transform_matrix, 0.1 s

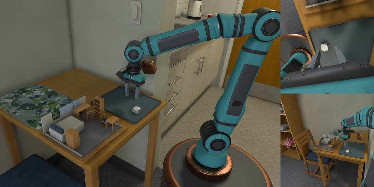R 391 306 855, 1 1 -100, 97 24 1, 46. Camera -316 978 1395, 61 -63 -48, -70 -72 5
matrix: -0.242 0.970 0.006 0.391 0.970 0.242 0.006 0.306 0.005 0.007 -1.000 0.855; gripper: 0.046

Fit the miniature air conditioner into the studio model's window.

matrix: -0.208 0.978 -0.003 0.380 0.978 0.208 0.003 0.284 0.003 -0.002 -1.000 0.818
